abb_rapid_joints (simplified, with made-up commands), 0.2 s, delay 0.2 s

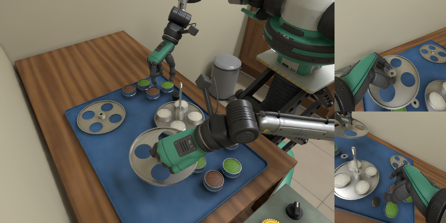R joints 89 59 -84 115 61 -60 63, 531 -131 933, -3 23 -97, 100 8 -1, 31, tips 15 15 124, 15 79 125, 6 44 74, -10 40 66, -22 39 59. L joints 78 44 -64 77 79 -53 37, 674 163 957, -1 -50 -86, -100 1 1, 11, tips 15 -29 124, 16 -65 125, 7 -44 63, -10 -41 57, -21 -41 52. Torso joints 228. Camera 814 461 1410, -32 -64 -69, -89 45 -1
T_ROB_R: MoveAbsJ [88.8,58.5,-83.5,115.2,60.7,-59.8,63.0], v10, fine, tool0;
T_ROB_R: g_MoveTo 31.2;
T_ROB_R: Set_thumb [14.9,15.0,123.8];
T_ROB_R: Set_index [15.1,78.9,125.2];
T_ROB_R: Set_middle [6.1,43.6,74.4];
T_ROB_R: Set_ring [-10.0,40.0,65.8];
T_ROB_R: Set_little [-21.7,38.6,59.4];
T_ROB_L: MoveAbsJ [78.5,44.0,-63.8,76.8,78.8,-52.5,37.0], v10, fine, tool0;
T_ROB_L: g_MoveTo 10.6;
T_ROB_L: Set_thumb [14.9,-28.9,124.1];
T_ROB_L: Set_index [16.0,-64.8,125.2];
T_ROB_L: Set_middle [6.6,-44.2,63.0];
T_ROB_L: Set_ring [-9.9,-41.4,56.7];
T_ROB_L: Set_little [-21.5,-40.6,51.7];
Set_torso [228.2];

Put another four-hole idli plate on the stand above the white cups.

T_ROB_R: MoveAbsJ [90.8,63.2,-84.2,116.1,57.2,-68.5,58.1], v200, fine, tool0;
T_ROB_R: g_MoveTo 42.6;
T_ROB_R: Set_thumb [14.9,7.2,123.7];
T_ROB_R: Set_index [15.1,85.9,125.1];
T_ROB_R: Set_middle [6.1,43.7,74.6];
T_ROB_R: Set_ring [-10.0,40.1,65.8];
T_ROB_R: Set_little [-21.1,38.9,58.8];
T_ROB_L: MoveAbsJ [84.7,45.0,-62.5,88.5,75.7,-61.5,49.9], v300, fine, tool0;
T_ROB_L: g_MoveTo 0.0;
T_ROB_L: Set_thumb [16.1,-46.0,119.2];
T_ROB_L: Set_index [17.7,-48.3,119.9];
T_ROB_L: Set_middle [6.6,-44.2,62.9];
T_ROB_L: Set_ring [-10.4,-42.8,55.8];
T_ROB_L: Set_little [-21.7,-42.1,50.3];
